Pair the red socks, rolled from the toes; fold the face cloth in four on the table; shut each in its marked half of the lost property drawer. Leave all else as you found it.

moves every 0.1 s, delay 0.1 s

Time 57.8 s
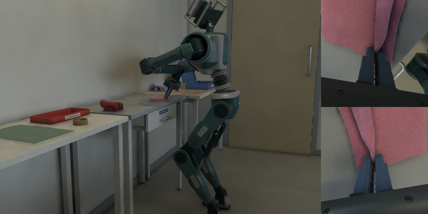C508 R511561816458591504410458510005e592503863 L506561757458591504590542491004e479504700

R499494500500500497500 L499494500500500497500
R504491499499501493500 L504490500500500493500
R508485499498502489500 L505484497499500490500
R509480500498504486500 L503480493498501487500
R506481500496509487500 L494482486499502490500
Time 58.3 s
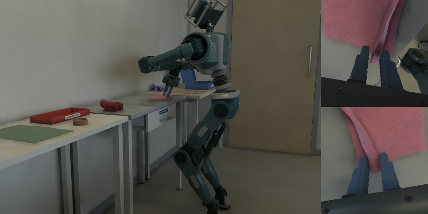C508 R513555816470595503406470513018e589501863 L507555756469595503595531490018e477502697

R502485500495514490500 L482486478500503495500
R497490501494520493500 L472490470500504499500
R494493501494523496500 L465492466501505502500
R493494501494524497500 L462494465501505503500
R492493501494525497500 L461494465501505504500
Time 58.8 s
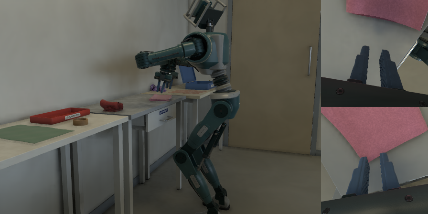C508 R512549817485599500412487546018e582501862 L494548741475597506595526483018e474495674

R492494502495525496500 L461494465501504504500
R493495502495524497500 L462493465501504504500e518483448
R493497502495524497500 L462493465500505504500e521484452
R492499502496524496500 L462492466500505504500e524487455
R491499501496524495500 L461492466501505504500e526488461
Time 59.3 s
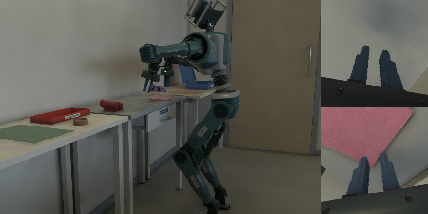C508 R508546818490599496439497579018e577502861 L475545724470595510592532476018e483487644

R492500501496524495500 L461492465501504504500
R492502502497524495500 L462492465500504504500
R492504502497524496500 L462491466500505504500
R492509502497523496500 L463491468501505504500
R493515502497521496500 L466491470501504504500
